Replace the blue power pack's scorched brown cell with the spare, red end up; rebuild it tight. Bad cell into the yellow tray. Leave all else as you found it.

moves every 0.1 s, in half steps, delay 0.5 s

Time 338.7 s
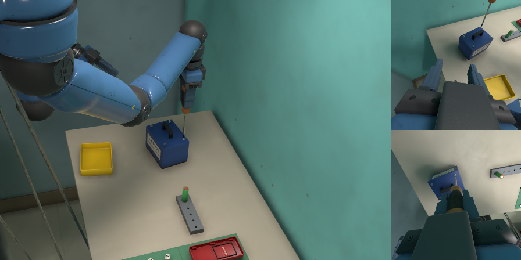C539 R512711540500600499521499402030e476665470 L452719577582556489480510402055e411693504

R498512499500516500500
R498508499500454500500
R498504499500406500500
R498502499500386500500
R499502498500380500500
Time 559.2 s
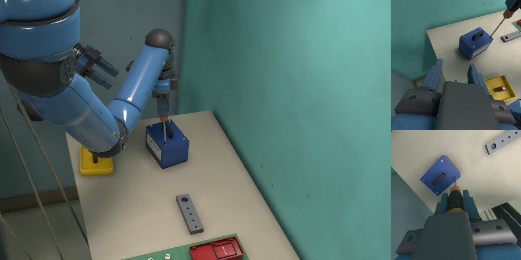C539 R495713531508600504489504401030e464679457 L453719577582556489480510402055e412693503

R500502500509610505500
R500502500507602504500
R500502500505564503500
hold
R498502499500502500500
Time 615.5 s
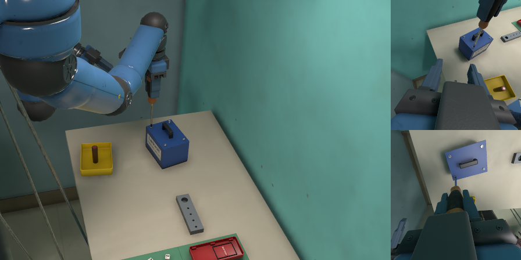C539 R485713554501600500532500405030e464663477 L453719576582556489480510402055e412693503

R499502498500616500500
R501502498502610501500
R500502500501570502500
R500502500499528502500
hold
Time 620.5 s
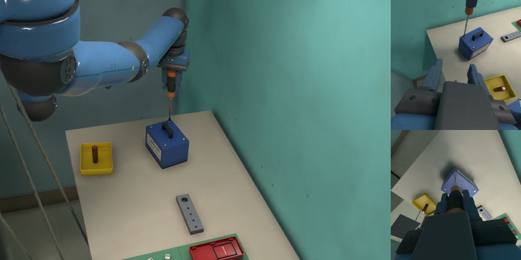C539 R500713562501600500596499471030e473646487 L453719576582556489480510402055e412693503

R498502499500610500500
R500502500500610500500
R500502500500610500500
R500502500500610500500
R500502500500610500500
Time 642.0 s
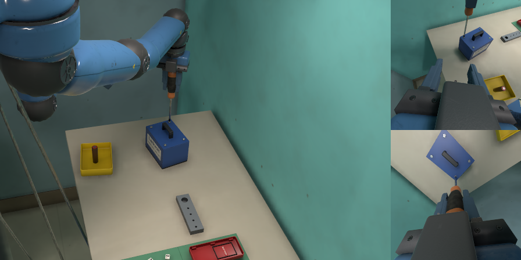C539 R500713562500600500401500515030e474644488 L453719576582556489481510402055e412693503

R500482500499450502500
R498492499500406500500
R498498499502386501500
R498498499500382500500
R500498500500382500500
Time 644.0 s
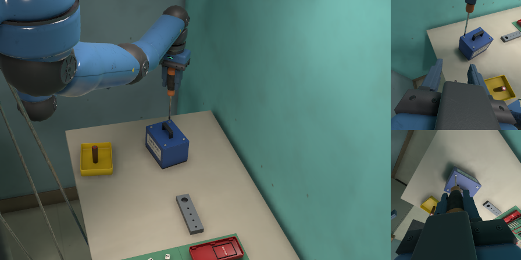C539 R500711562500600500597500476030e473647486 L453719577582556489480510402055e412693503

R500502500500382500500
R500504500500390500500
R500508500500432500500
R500512500500484500500
R500508500500544500500
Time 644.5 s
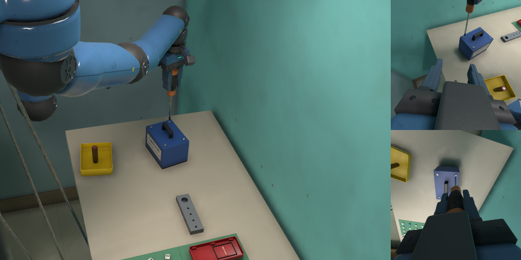C539 R500711562500600500564500577030e473646487 L453719577582556489480510402055e412693503

R501504498500590500500
R501502498500610500500
R499502498500614500500
R499502498500614500500
R499502498500614500500
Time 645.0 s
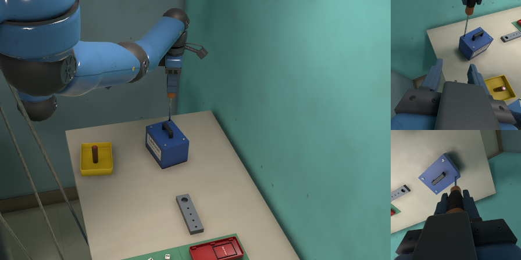C539 R500713562500600500496500600030e473646487 L453719577582556489481510402055e412693503

R498502499500614500500
R498502499500616500500
R498502499499614502500
R500502500499614502500
R498502499499614502500
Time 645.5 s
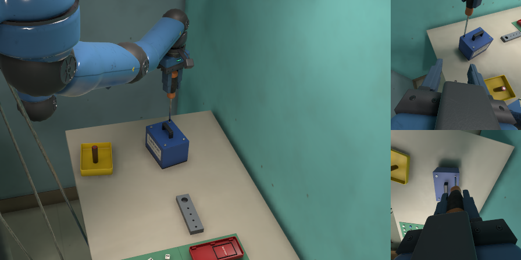C539 R500713562500600500581499559030e473646487 L453719577582556489480510402055e412693503

R498502499500614500500
R498502499500614500500
R498502499500616500500
R500502500499616502500
R500502500501614502500
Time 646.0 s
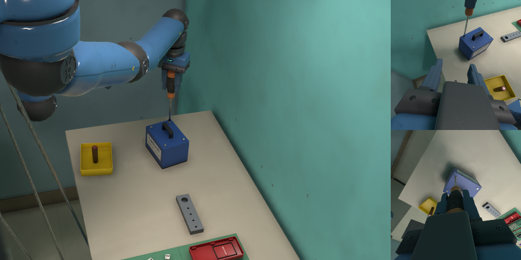C539 R500713562500600500590500457030e473646487 L453719576582556489480510402055e412693503

R499502498502614501500
R498502499500614500500
R500502500499614502500
R500502500499614502500
R500502500500614500500
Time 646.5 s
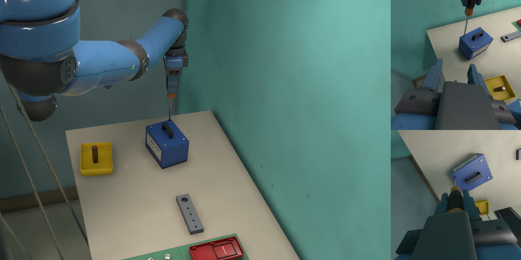C539 R500713562500600500504500400030e473645488 L453719576582556489480510402055e412693503

R498502499500606500500
R498502499500568500500
hold
hold
hold
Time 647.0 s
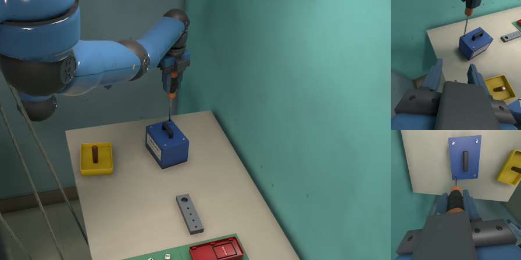C539 R500714562500600500414500449030e474645487 L453719576582556489480510402055e412693503

R501502498499494502500 L509488498
R501498498499488502500 L522472494
R498476499501486502500 L540448488
R496450501501484502500 L554430483
R493446502503468505500 L561420481
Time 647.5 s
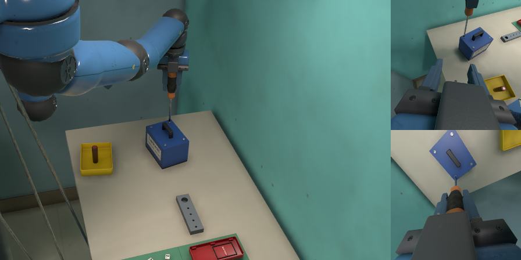C539 R500714562500600500400500497030e473645487 L453719576582556489481510402055e412693503

R489458503504450507500 L558422482
R486476505508438510500 L545440487
R483488508510430511500 L527464493
R483494508511426511500 L513484497
R481492507514426510500
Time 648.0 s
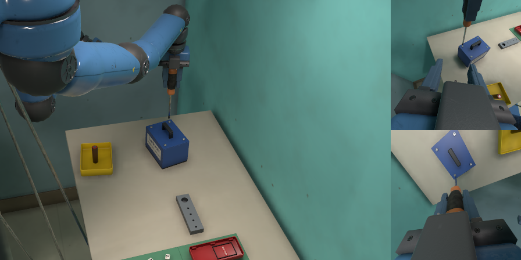C539 R500709562499600500401499488030e473647487 L461709574582556489480510402055e410693502

R481492507516426508500 L500498500500500500500
R482492506516426508500
R484492506519426507500
R484492506521426508500
R482494506523428506500
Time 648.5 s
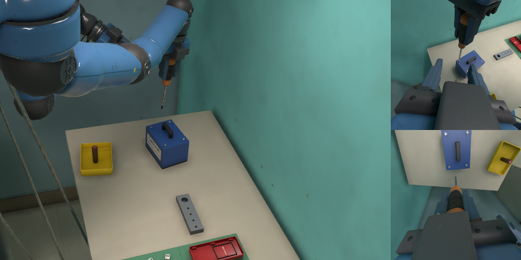C539 R496702564489599504425494434030e474646486 L471696572582556489481510402055e409693505

R481492507526428505500
R482494506526428505500
R484490506528430505500
R484492506530430504500
R481492507532430502500
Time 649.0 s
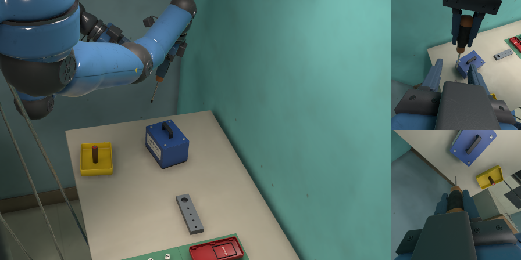C539 R491700566476597509485505401030e476646486 L471695572582556489481510402055e409693505

R481492507535432501500
R484492506535434501500
R484492506535436501500
R484492506535442501500 L501500498
R489494503527456501500 L509506498
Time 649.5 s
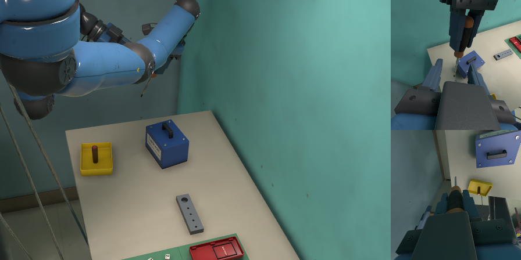C539 R486699567464592513548530418030e477646486 L471695572582556489481510402055e409693505

R494496500516472500500 L519514497
R498498501508488500500 L531522494
R500500500502496499500 L537526493
L532520496
L521512497500500500460
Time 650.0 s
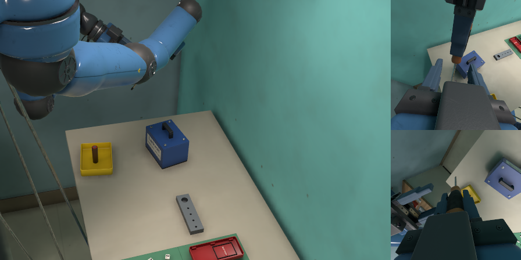C539 R481697569453587518583550474030e478646485 L471695572582556489481510402055e409693505

L509506498500500500460
L500502500500498500460
L498500499
hold
L501498498500502500460
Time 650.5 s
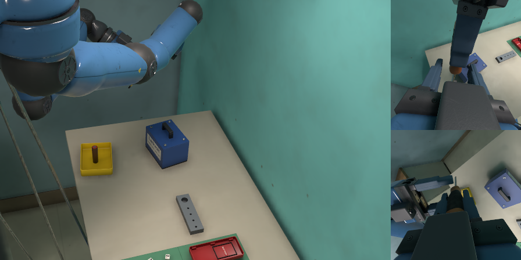C539 R481696570451585518585551489030e478645485 L479701570582556489480510402055e408693504

hold
hold
hold
hold
R498500499500500500525
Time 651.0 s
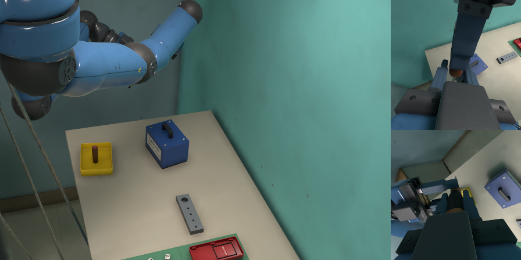C539 R481696570452586518585551489030e478645485 L480702570582556490481510402028e408693504

hold
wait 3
R501498498
R505490497
R514476493
R526452488
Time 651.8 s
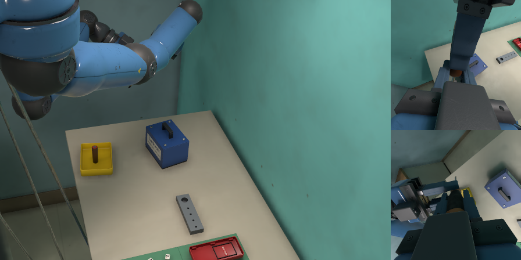C539 R481696570452585519585551488038e478646485 L480702570582556489480510402027e408693504

R540428484
R541424484 L502502501498496501500
R533442486 L503508503490490506500
R519466493 L507518504477482510500
L515528506462472517500
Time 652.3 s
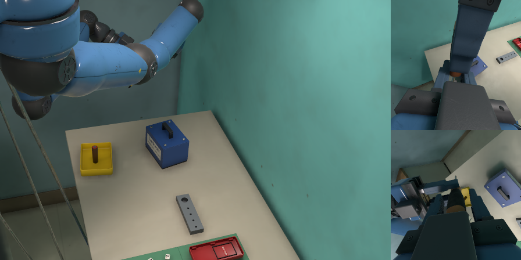C539 R482694569452586518585551488055e479646485 L480702570582556489480510402027e408693504

L518536509455462523500
L520540511450456526500
L520540510450452526500
L520540510452450524500
R501498498 L520540510454448525500
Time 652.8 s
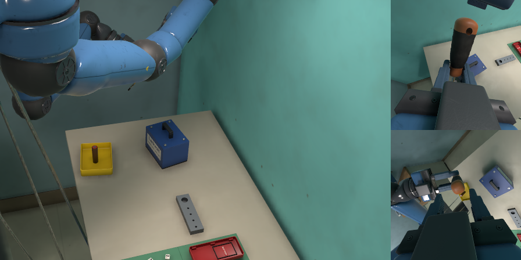C539 R491678566452586519585551488055e484642485 L481704571580559490488500401027e408693505

L520540510454446525500
L518540509456444526500
L518540509460444525500
L518540509463442523500
L520540510463440523500
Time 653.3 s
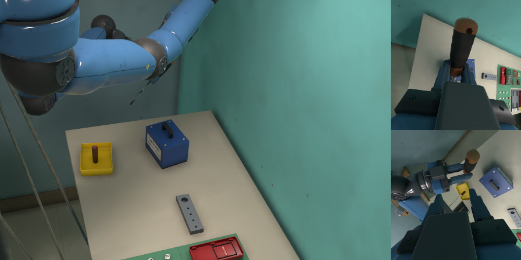C539 R491678566452586518585551488055e484642485 L487715574569572491532458415027e409693511

L520540510465438524500
L520540510467436522500
L518538509470436521500
L518538509472436521500
L520538510473434522500
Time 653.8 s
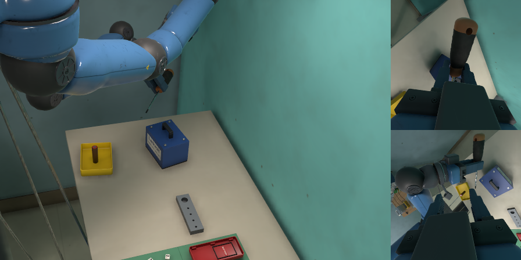C539 R491678566452586518585551488055e484642485 L493727576555583493577446466027e414693517

L520538511477432523500
L518538509480432522500
L518538509482432520500
L518538509484430521500
L520536510486430521500
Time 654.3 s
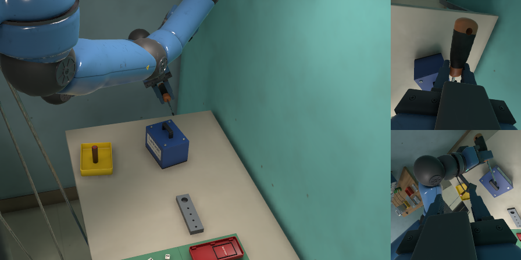C539 R491678566452586518585551488055e484642485 L498737579542591494588461525027e420692524

L520536511489428520500
L518538511493428519500
L518538509495430517500
L519536507495434517500
L514532508498444514500
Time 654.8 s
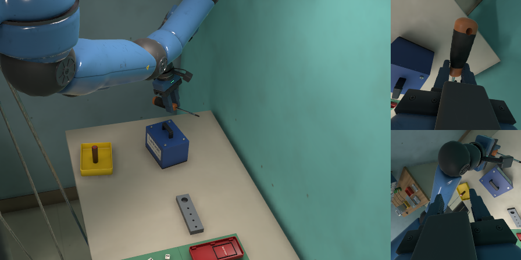C539 R491678566452586518585551488055e484642485 L503749582523597497553490584027e430689531

L511532507501458511500
L505530503500472506500
L502528501501486502500
L501522498
L501514498500500500500
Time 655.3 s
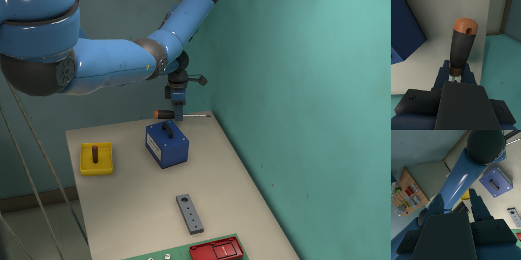C539 R491678566452586518585551488055e484642485 L509760585506600499490502600027e443684538

L500506500500500500528
hold
hold
hold
hold
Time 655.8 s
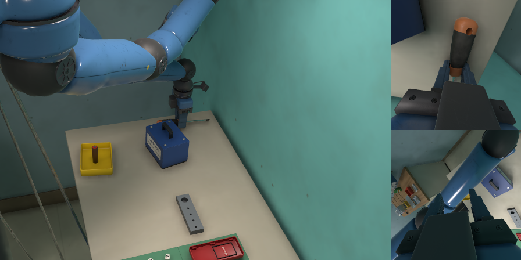C539 R491678566452585518585551488055e484642485 L510768586500600500468500595027e450679542

hold
hold
hold
R500482506 L500488500
R501460513 L500472500
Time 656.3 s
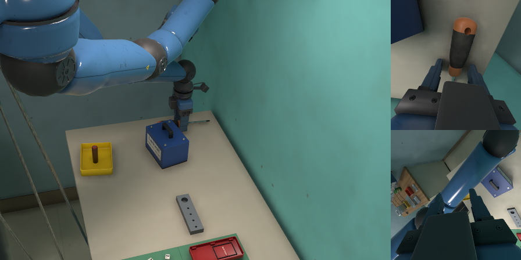C539 R491678566451585518585551488055e484642485 L510769586500600500468500595055e451679542

R502432523 L500450500
R502414530 L500428500
R503424526 L498418499
R502450515 L498420499
R500476506 L501450498
hold
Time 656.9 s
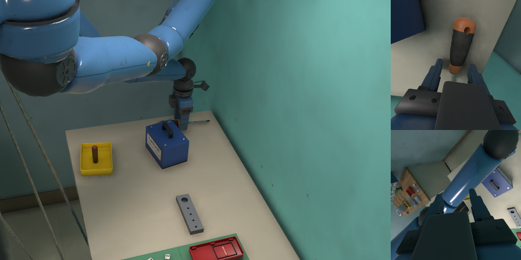C539 R491674567451585518585551488055e484638486 L510766586500600500468500595055e450680542

hold
hold
hold
hold
L498498499
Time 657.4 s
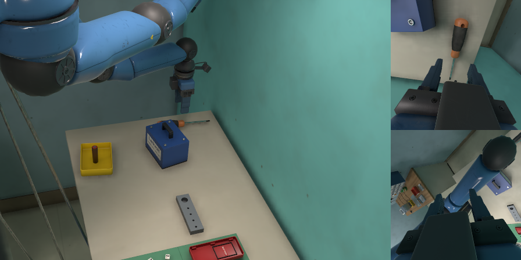C539 R492658573452586518585551488055e486622491 L510748586501600501468500595055e445682539

R500498500
hold
hold
hold
hold
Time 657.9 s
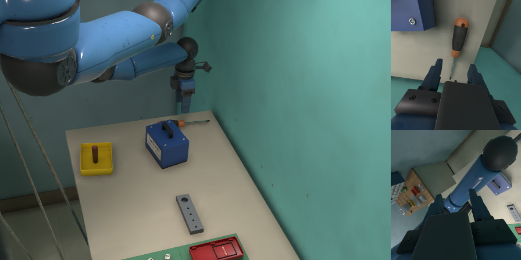C539 R492658573451585518585551488055e486623491 L510748586500600500468500595055e446682539

hold
hold
hold
hold
hold
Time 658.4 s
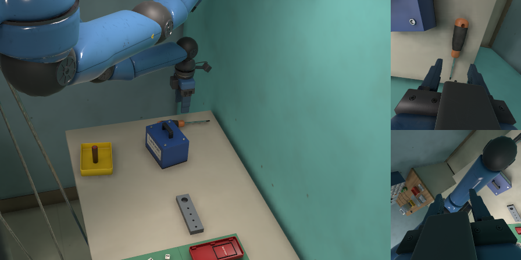C539 R492658573452585518585551488055e486622491 L510748586500600500468500595055e446682539

hold
hold
hold
hold
hold
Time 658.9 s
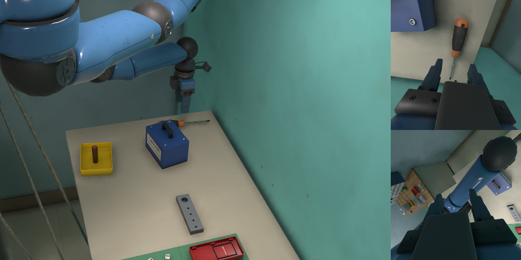C539 R492658573452585518585551488055e486622491 L510748586500600500468500595055e446682539

done
